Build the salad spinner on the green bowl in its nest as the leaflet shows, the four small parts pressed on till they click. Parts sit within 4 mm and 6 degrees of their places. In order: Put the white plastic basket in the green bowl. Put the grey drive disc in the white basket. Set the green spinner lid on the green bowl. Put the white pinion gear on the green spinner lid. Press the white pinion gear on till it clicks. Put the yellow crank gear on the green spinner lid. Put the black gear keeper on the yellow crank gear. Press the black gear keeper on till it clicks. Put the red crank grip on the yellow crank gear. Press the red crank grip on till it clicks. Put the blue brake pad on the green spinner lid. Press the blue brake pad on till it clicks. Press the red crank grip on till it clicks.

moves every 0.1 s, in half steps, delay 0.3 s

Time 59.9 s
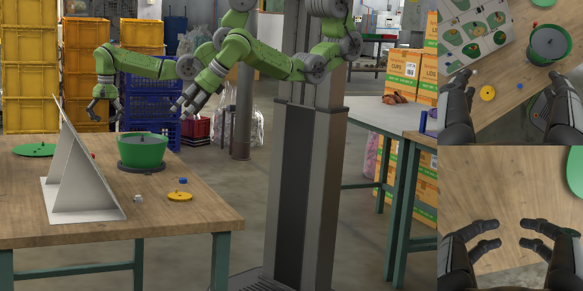C514 R399625829500600499400500497030t518477631i518523630m482523630r482477630e476568830 L479586707442581511523504597126t518574647i518426647m482426647r482574647e575554746

R501496499501500501500
hold
R503498500
B502500500
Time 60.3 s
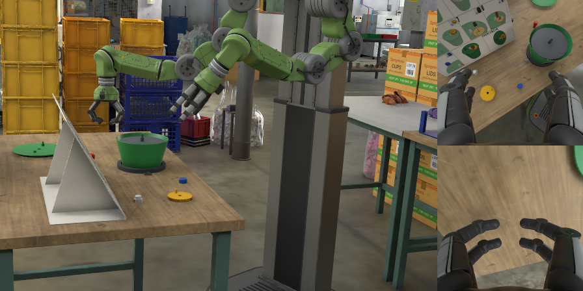C514 R399626832500600499400500500030t518477631i518523630m482523630r482477630e476568830 L479586707443581511523504597126t518574647i518426647m482426647r482574647e575554746

B509498500
B518496500
B528494500
B537493500
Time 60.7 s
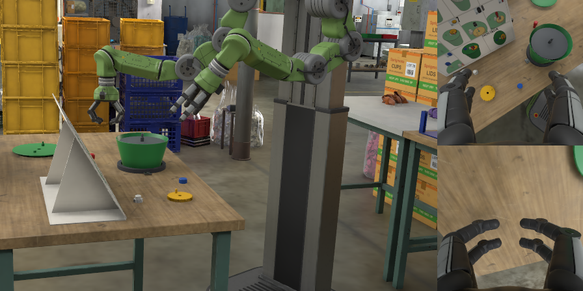C514 R399626832500600499400500500030t518477631i518523630m482523630r482477630e475568830 L479586707442581511523504597126t518574647i518426647m482426647r482574647e573554745

B544491499
B548490499
B551489500
B552489500
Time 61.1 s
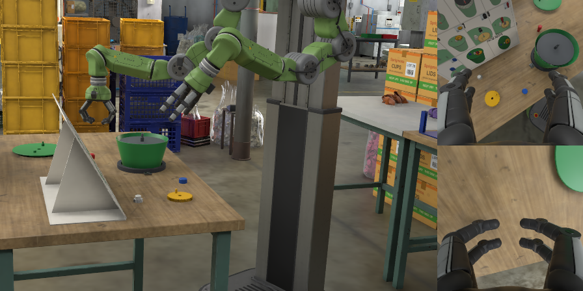C514 R387626825500600499400500500030t518477631i518523630m482523630r482477630e462568822 L468586700442581511523504597126t518574647i518426647m482426647r482574647e560554737

B552489499
B549490499
B545491500
B539492500
